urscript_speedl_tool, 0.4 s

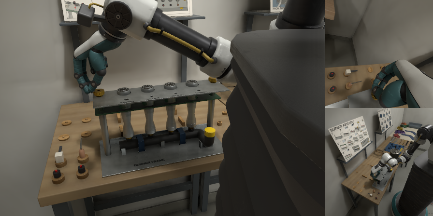R -163 197 516, -2 100 -1, -89 -1 46, 0, tips 24 50 117, 23 63 125, 6 63 125, -10 41 60, -22 40 55. Base. Camera 393, -1 44 90, 100 2 0

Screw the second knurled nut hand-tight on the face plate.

speedl(in_tool([-0.001, -0.002, -0.001, 0.00, 0.00, 0.00]), a=5)
rq_move(123)
set_thumb([-0.014, -0.046, -0.001])
set_index([0.000, 0.005, 0.000])
set_middle([0.001, 0.010, 0.000])
set_ring([0.000, -0.001, 0.007])
set_little([0.000, 0.000, 0.003])
set_base([0.000, 0.001, 0.000])
